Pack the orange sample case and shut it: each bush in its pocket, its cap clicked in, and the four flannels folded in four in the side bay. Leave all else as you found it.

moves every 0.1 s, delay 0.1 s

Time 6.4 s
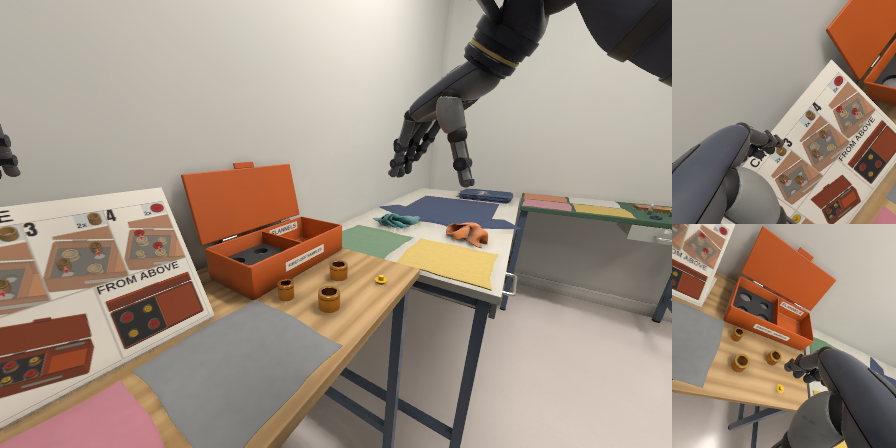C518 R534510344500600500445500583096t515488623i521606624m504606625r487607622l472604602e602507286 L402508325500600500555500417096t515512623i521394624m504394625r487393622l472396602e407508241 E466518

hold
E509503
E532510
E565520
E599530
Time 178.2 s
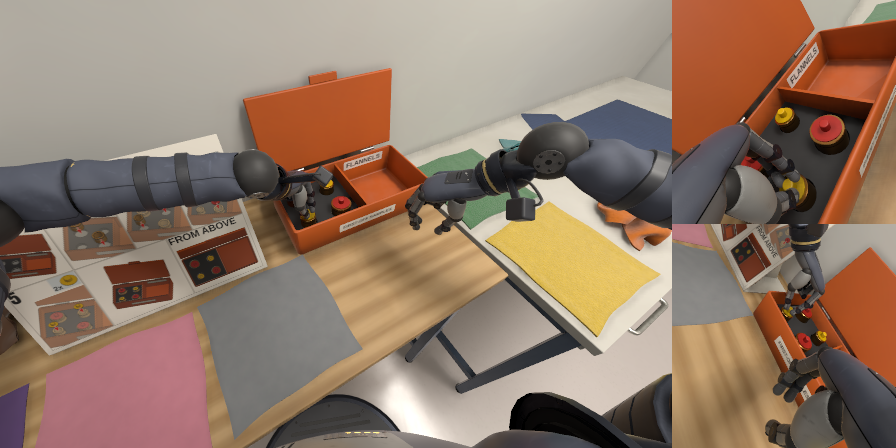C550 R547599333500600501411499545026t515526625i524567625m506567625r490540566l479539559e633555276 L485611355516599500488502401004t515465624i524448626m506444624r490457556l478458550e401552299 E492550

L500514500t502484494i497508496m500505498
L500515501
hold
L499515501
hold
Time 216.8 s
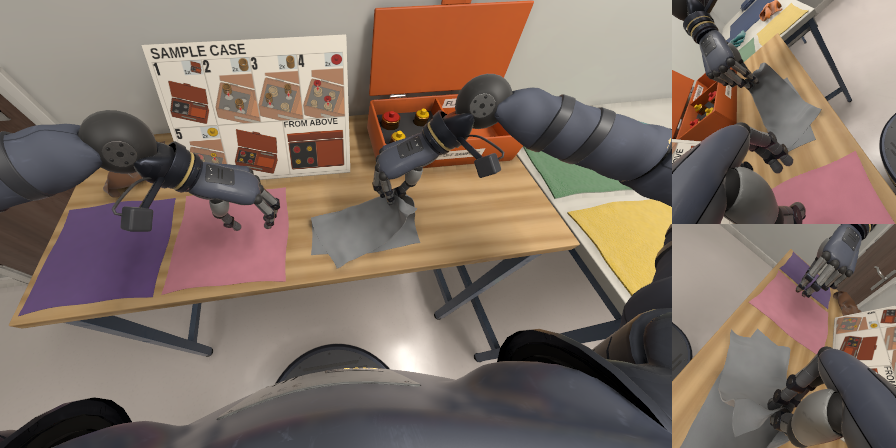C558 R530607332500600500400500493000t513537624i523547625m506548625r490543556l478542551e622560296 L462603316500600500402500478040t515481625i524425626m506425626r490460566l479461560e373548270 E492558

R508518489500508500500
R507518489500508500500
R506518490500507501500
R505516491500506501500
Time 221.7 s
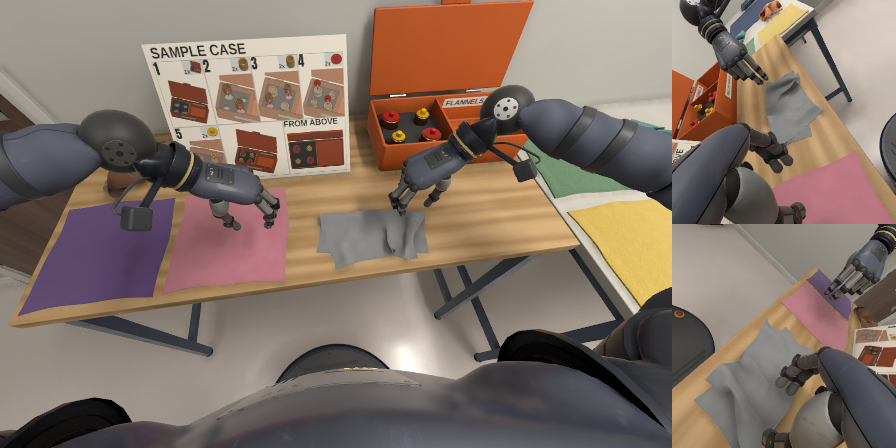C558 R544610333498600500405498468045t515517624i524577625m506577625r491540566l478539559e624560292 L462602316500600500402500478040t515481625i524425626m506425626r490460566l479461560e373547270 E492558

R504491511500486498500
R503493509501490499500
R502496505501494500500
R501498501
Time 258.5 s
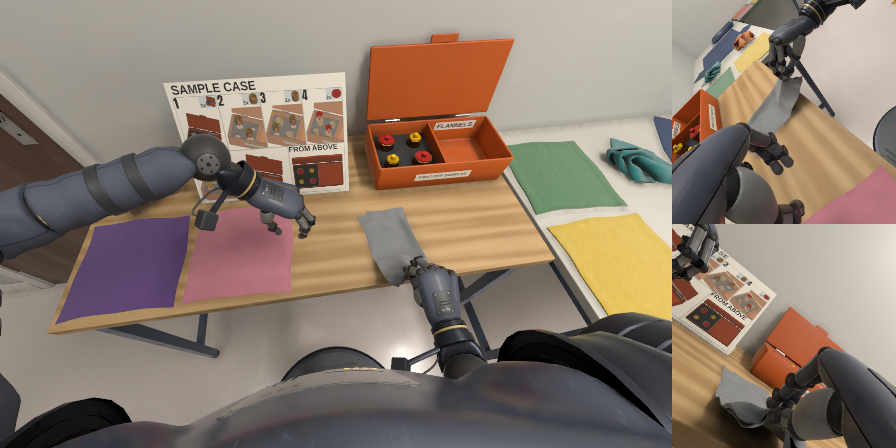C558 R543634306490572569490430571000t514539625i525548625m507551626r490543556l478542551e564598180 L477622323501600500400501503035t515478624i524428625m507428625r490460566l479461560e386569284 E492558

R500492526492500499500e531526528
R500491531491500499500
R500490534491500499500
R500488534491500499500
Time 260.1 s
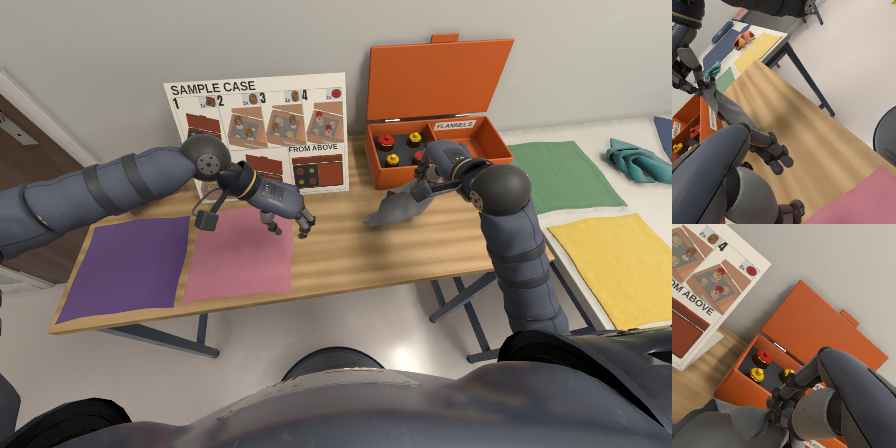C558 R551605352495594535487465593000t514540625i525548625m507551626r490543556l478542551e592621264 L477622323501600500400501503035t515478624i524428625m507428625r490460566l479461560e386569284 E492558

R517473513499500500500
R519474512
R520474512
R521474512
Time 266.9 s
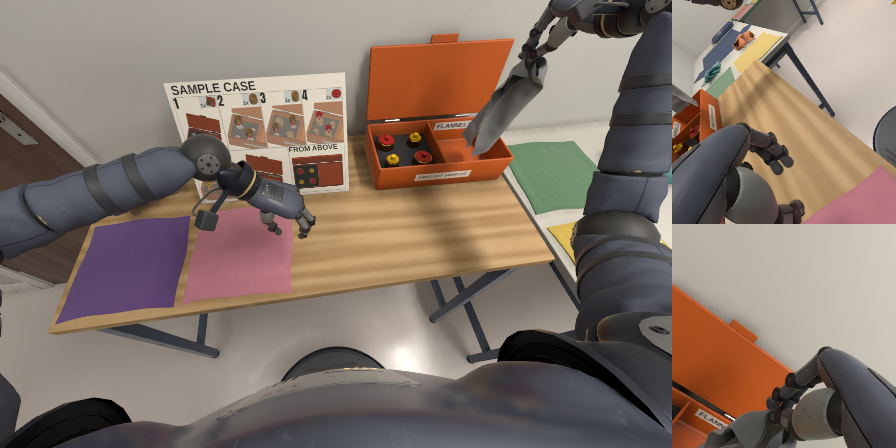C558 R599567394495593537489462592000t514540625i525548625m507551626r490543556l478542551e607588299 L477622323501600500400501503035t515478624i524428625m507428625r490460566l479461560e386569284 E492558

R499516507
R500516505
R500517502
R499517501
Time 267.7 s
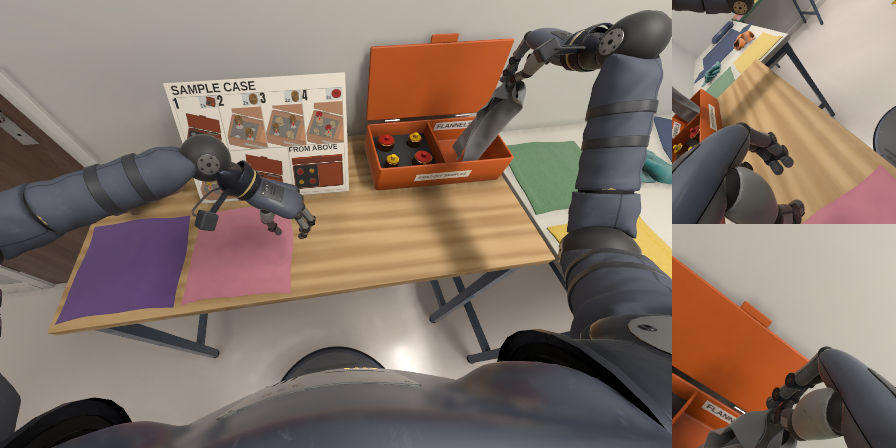C558 R598582397495593537489462592000t514540625i525548625m507551626r490543556l478542551e605595295 L477622323501600500400501503035t515478624i524428625m507428625r490460566l479461560e386569284 E492558

R499517505
R499516507
R498515508
R498514509
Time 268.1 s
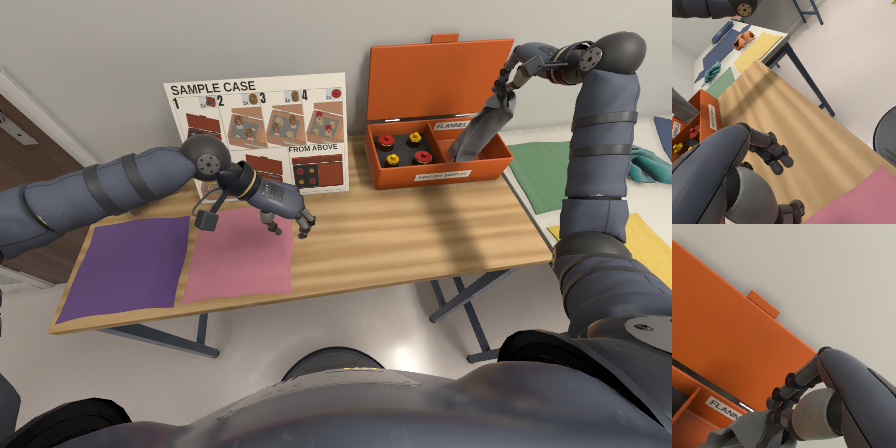C558 R598588400495593537489462592000t514540625i525548625m507551626r490543556l478542551e603597294 L477622323501600500400501503035t515478624i524428625m507428625r490460566l479461560e386569284 E492558

R498514511
R499513512
R499513512
R498513511
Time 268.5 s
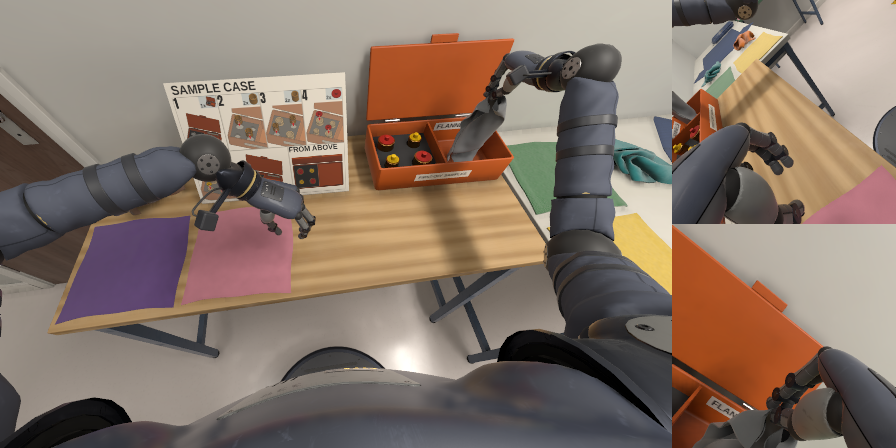C558 R597594405495593537489463592000t514540625i525548625m507551626r490543556l478542551e601598296 L477622323501600500400501503035t515478624i524428625m507428625r490460566l479461560e386569284 E492558

R498513511
R498512511
R498513511
R498513512501500500500
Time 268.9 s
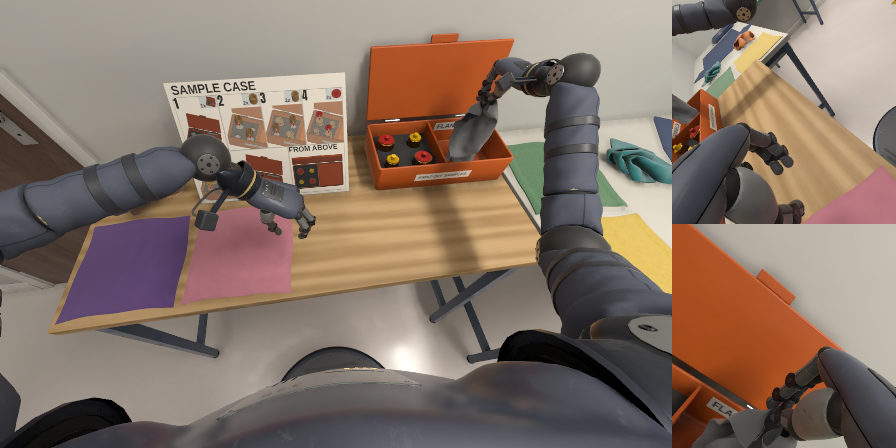C558 R596600410495593537489462592000t514540625i525548625m507551626r490543556l478542551e598598298 L477622323501600500400501503035t515478624i524428625m507428625r490460566l479461560e386569284 E492558

R498513512
R499513511501500500500
R499513511
R498513511501500500500
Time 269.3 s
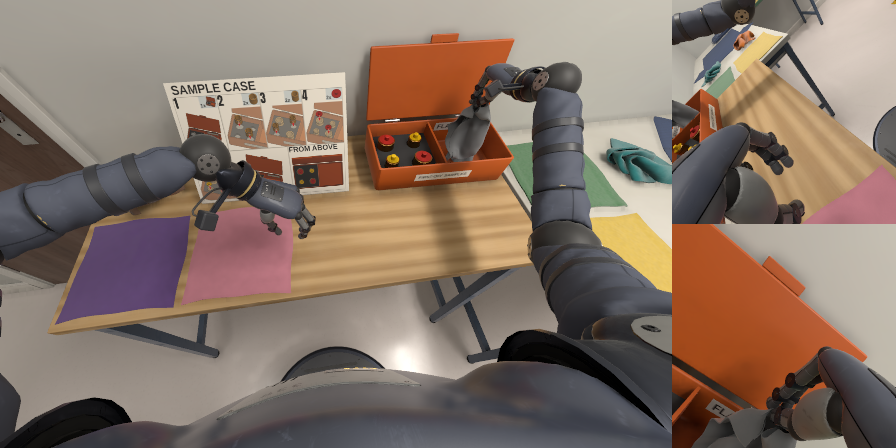C558 R596606415495592538489462592000t514540625i525548625m507551626r490543556l478542551e595597300 L477622323501600500400501503035t515478624i524428625m507428625r490460566l479461560e386569284 E492558

R498513511
R499513511501500500500
R499513511
R498513511501501500500
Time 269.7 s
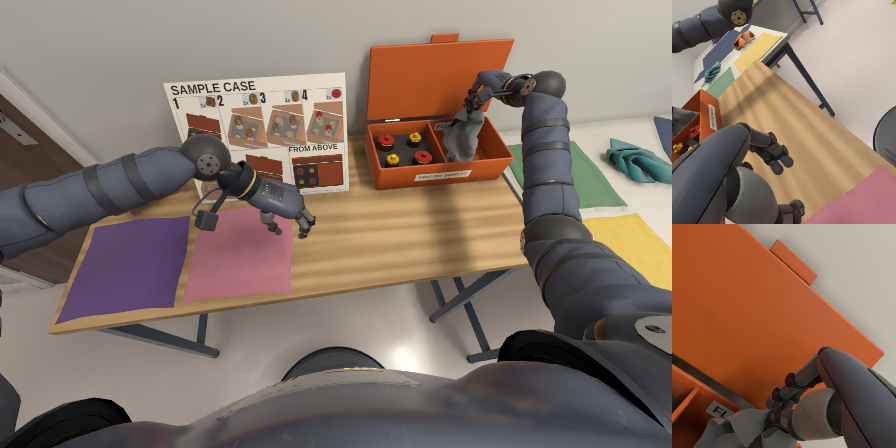C558 R595612419495592539489461591000t514540625i525548625m507551626r490543556l478542551e593597303 L477622323501600500400501503035t515478624i524428625m507428625r490460566l479461560e386569284 E492558

R498512511
R499511509501500500500
R499507505
hold
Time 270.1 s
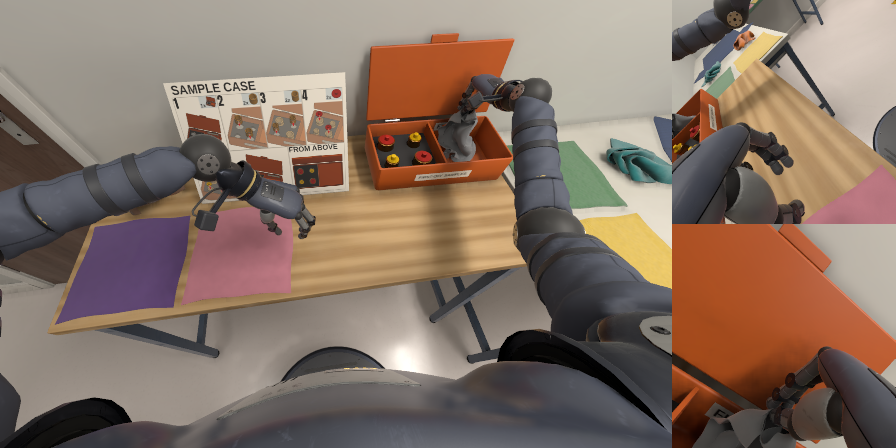C558 R595616423495592540489460591000t514540625i525548625m507551626r490543556l478542551e590595305 L477622323501600500400501503035t515478624i524428625m507428625r490460566l479461560e386569284 E492558

R500500500
hold
hold
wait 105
R501493497
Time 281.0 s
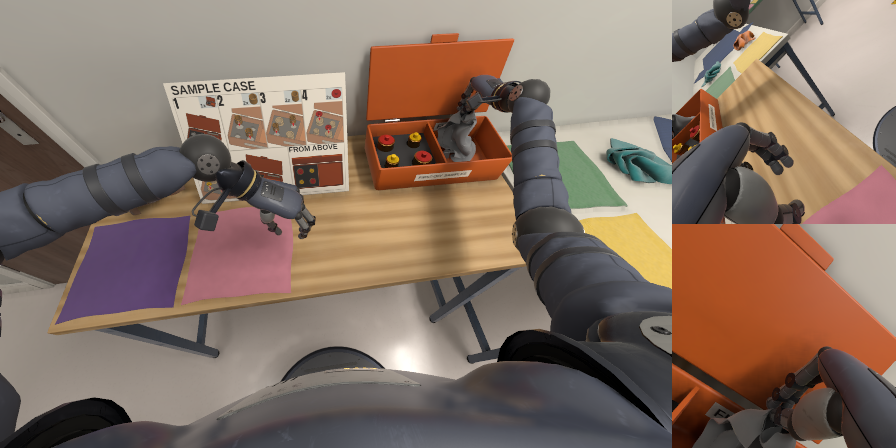C558 R595616423495591540489460591000t514540625i525548625m507551626r490543556l478542551e590595305 L477622323501600500400501503035t515478624i524428625m507428625r490460566l479461560e386569284 E492558

R501486493
R502478489499500500500
R501474486
R502471485499499500500
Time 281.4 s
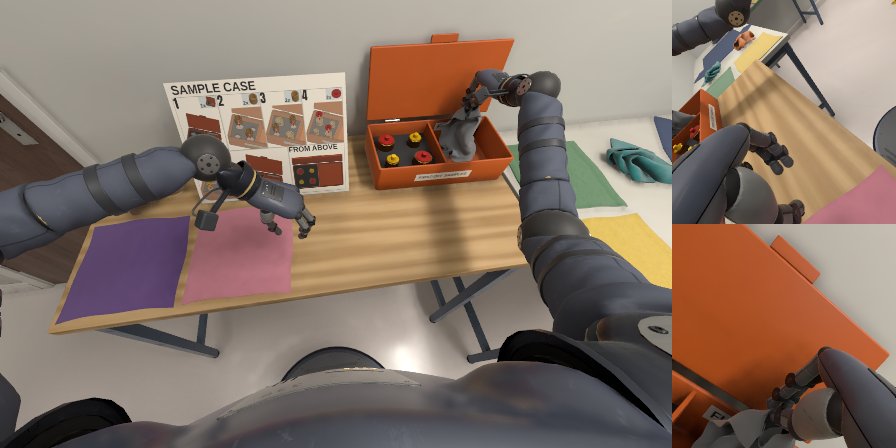C558 R595608419495592540489460591000t514540625i525548625m507551626r490543556l478542551e593596303 L477622323501600500400501503035t515478624i524428625m507428625r490460566l479461560e386569284 E492558

R502472485
R502471486499499500500
R502471485498499500500
R501470485
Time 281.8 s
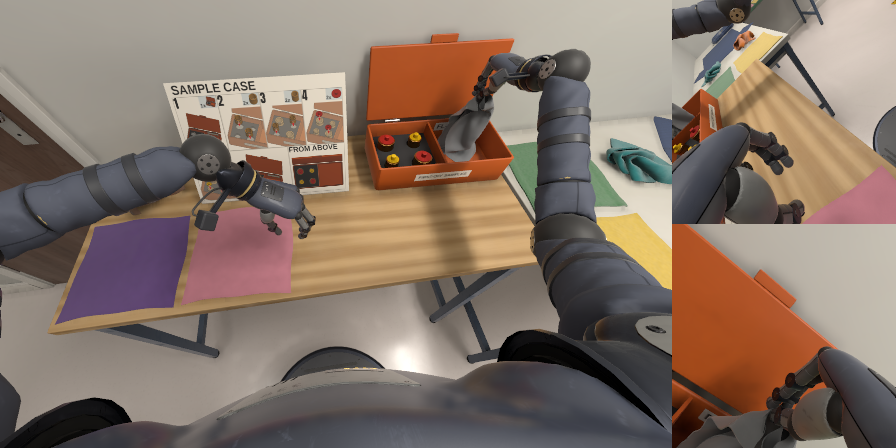C558 R596596413495592538488462592000t514540625i525548625m507551626r490543556l478542551e597594301 L477622323501600500400501503035t515478624i524428625m507428625r490460566l479461560e386569284 E492558

R501470485
R501471485
R501471485e505494501
R501471485499500500500
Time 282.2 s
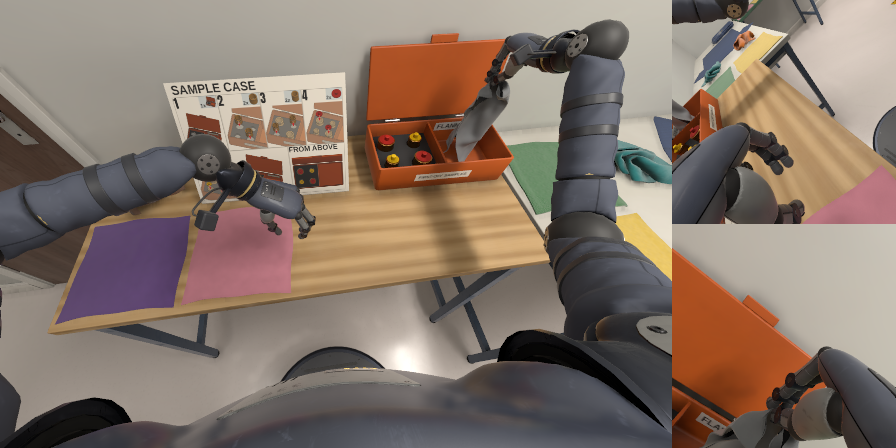C558 R596583406495592538488462592000t514540625i525548625m507551626r490543556l478542551e601592301 L477622323501600500400501503035t515478624i524428625m507428625r490460566l479461560e386569284 E492558

R500471485
R500471484
R500472483
R500474481
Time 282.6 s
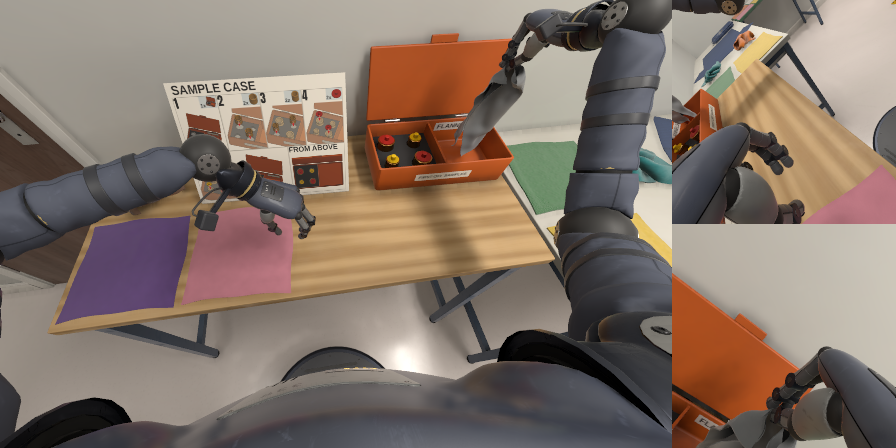C558 R596571400495593537488462592000t514540625i525548625m507551626r490543556l478542551e603589301 L477622323501600500400501503035t515478624i524428625m507428625r490460566l479461560e386569284 E492558

R500476478499500500500
R499481475498500500500
R498485472
R498491470498499500500
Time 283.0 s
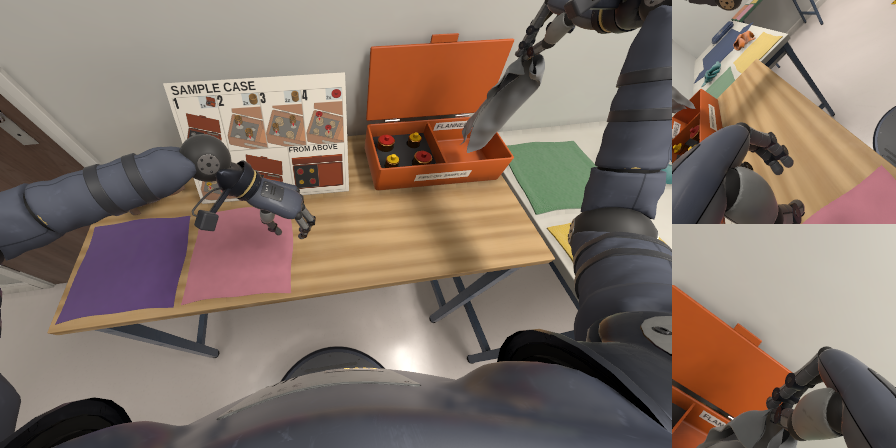C558 R596563389495593536488464592000t514540625i525548625m507551626r490543556l478542551e607587299 L477622323501600500400501503035t515478624i524428625m507428625r490460566l479461560e386569284 E492558

R498495468497499500500
R498498468497500500500
R497502469497500500500
R496507470497500500500
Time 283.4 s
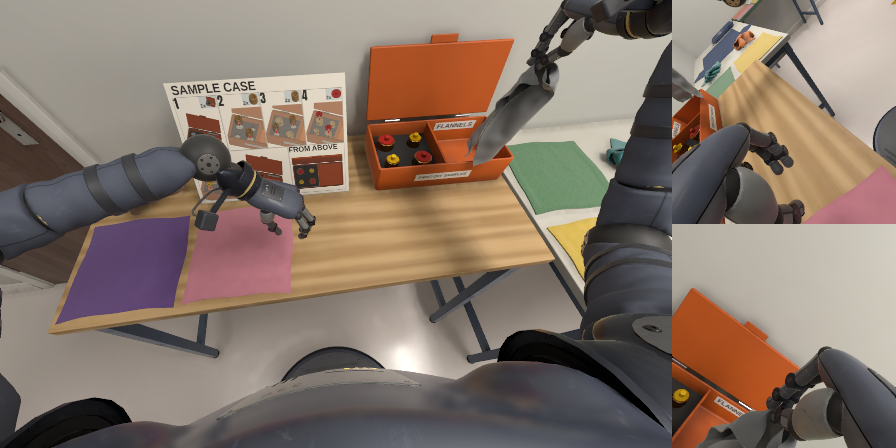C558 R595562376495594533487467593000t514540625i525548625m507551626r490543556l478542551e611589293 L477622323501600500400501503035t515478624i524428625m507428625r490460566l479461560e386569284 E492558

R496512472497500500500e502513485
R496519477497500500500e499516485
R496525483496499500500e497518484
R496529489496499499500
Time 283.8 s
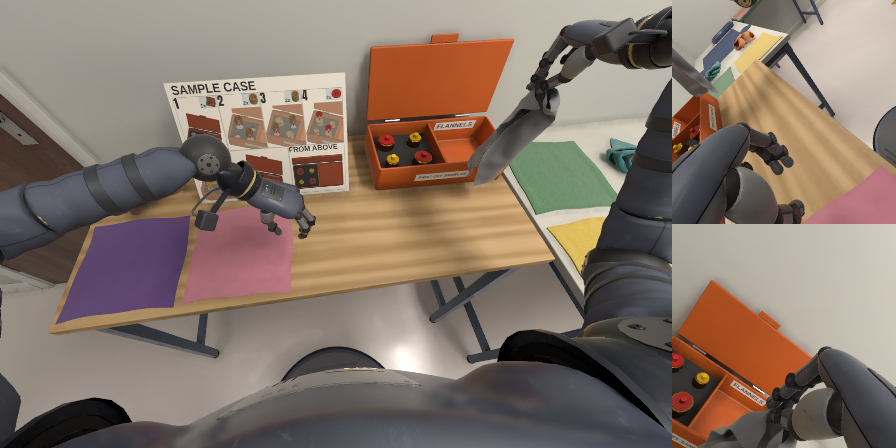C558 R594570365495596529487471595000t514540625i525548625m507551626r490543556l478542551e611596286 L477622323501600500400501503035t515478624i524428625m507428625r490460566l479461560e386569284 E492558

R497529493497500499500
R497525495498500500500
R498518496498500500500
R499510498
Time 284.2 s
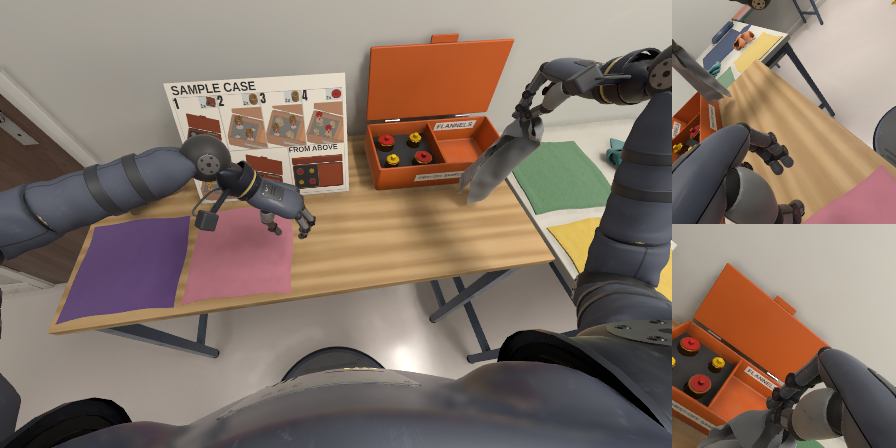C558 R592580363496597526487474596000t514540625i525548625m507551626r490543556l478542551e609602280 L477622323501600500400501503035t515478624i524428625m507428625r490460566l479461560e386569284 E492558

R500503499
hold
hold
hold
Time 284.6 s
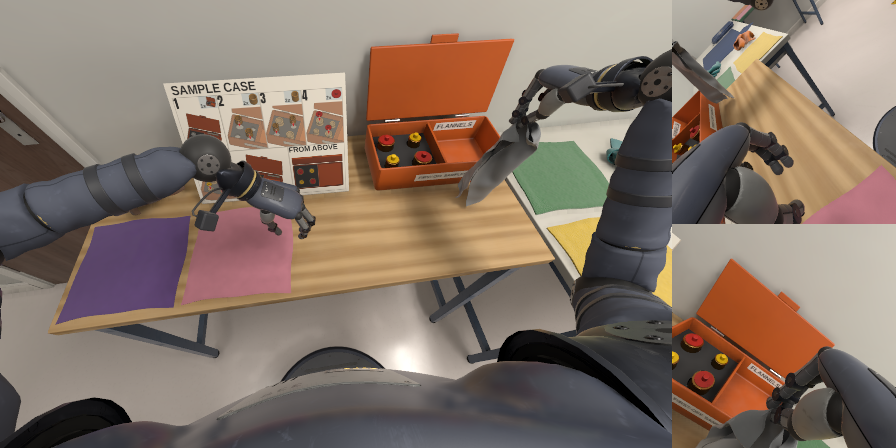C558 R592581363496597525487474596000t514540625i525548625m507551626r490543556l478542551e609603280 L477622323501600500400501503035t515478624i524428625m507428625r490460566l479461560e386569284 E492558

hold
hold
hold
hold
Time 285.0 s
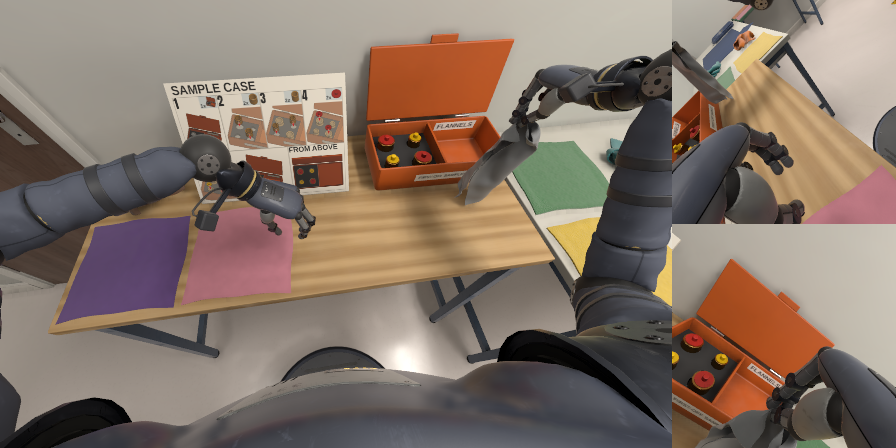C558 R592581363496597525487474596000t514540625i525548625m507551626r490543556l478542551e609603280 L477622323501600500400501503035t515478624i524428625m507428625r490460566l479461560e386569284 E492558

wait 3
R500505495
R501510490
R502514486
R502515484
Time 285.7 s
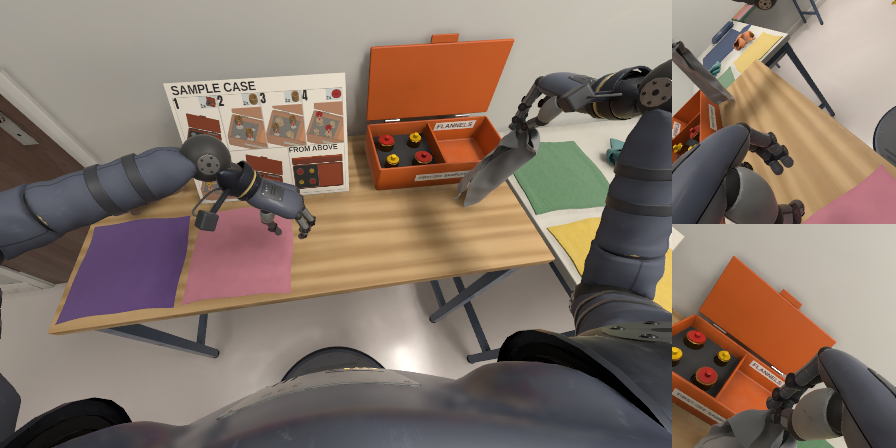C558 R593585359496597526487474596000t514540625i525548625m507551626r490543556l478542551e609606275 L477622323501600500400501503035t515478624i524428625m507428625r490460566l479461560e386569284 E492558

R502515482501500500500
R502513481
R503512480502500500500
R503510479502500500500
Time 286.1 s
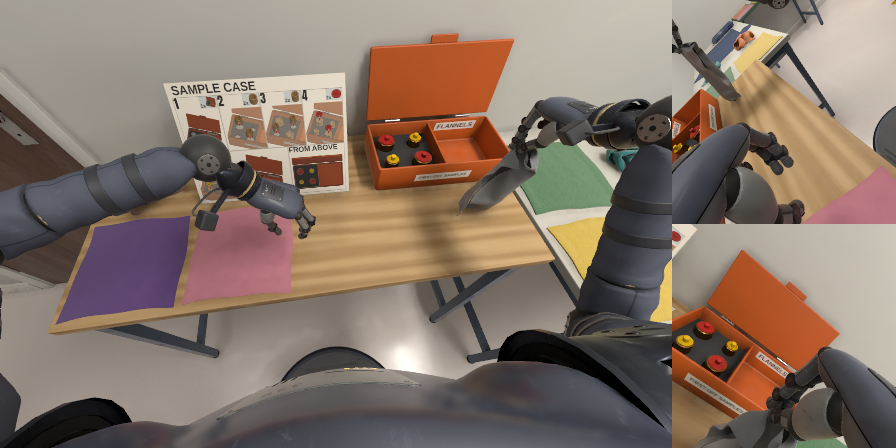C558 R594590351496596528487472595000t514540625i525548625m507551626r490543556l478542551e606612265 L477622323501600500400501503035t515478624i524428625m507428625r490460566l479461560e386569284 E492558

R503510478502500500500
R503510479502500501500
R503511479502500501500
R503511479502500500500
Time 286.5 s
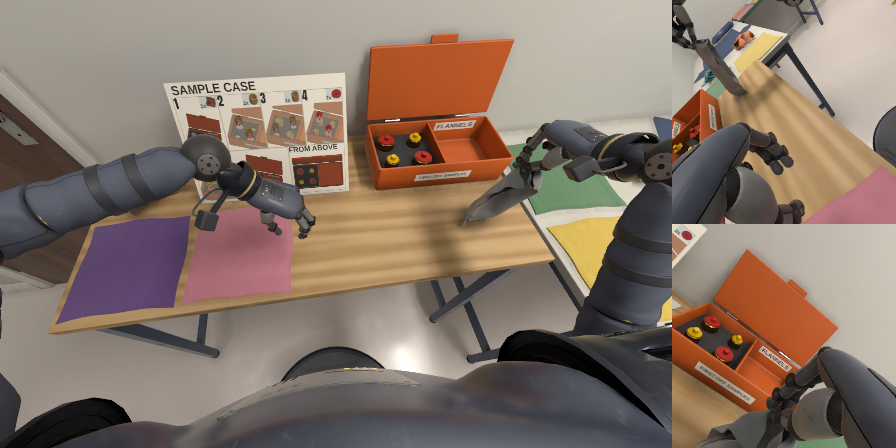C558 R595595342495595531487469594000t514540625i525548625m507551626r490543556l478542551e602617254 L477622323501600500400501503035t515478624i524428625m507428625r490460566l479461560e386569284 E492558

R502512480503500500500
R502513480504500501500
R503514480504500501500
R503514481504500500500e476511472
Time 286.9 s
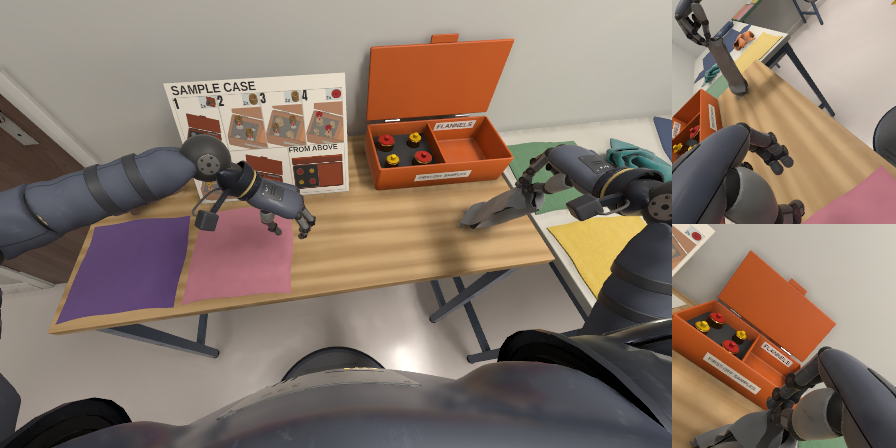C558 R596600334494593536487463592000t514540625i525548625m507551626r490543556l478542551e594622242 L477622323501600500400501503035t515478624i524428625m507428625r490460566l479461560e386569284 E492558

R502515482504500500500
R502516482505500501500
R502517482505500501500
R502517483505500501500e477500465
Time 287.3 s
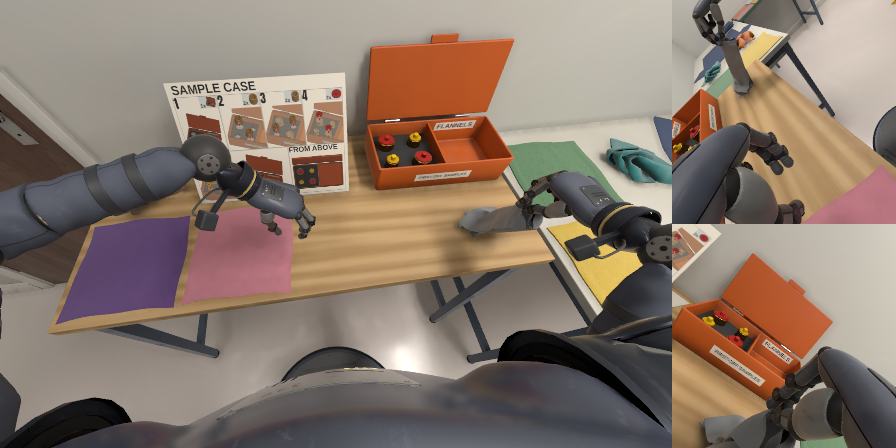C558 R597607326494590543488457589000t514540625i525548625m507551626r490543556l478542551e583625229 L477622323501600500400501503035t515478624i524428625m507428625r490460566l479461560e386569284 E492558

R502517484506500501500e483494460
R503518483506500501500e487490458
R502518483506500501500e488487459
R502518484506500501500e488485462
